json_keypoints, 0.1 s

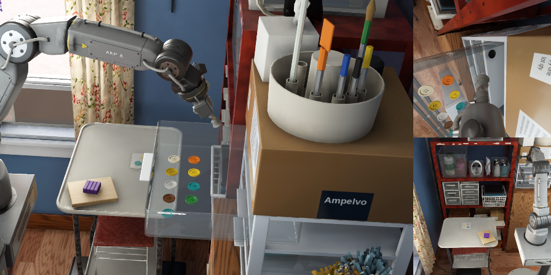R 10 -597 1285, 4 -55 -84, 7 -83 55, 40. Base. Camera -1229 -509 2063, 83 -4 -55, -1 -100 6
{"arm": {"points": [6.0, -531.2, 1385.0, 8.2, -572.1, 1268.3, 12.7, -622.0, 1301.3]}, "base": [0.0, 0.0, 0.000]}

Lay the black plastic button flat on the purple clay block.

{"arm": {"points": [-6.6, -541.0, 1355.7, 5.1, -598.4, 1246.8, 6.3, -642.9, 1286.9]}}
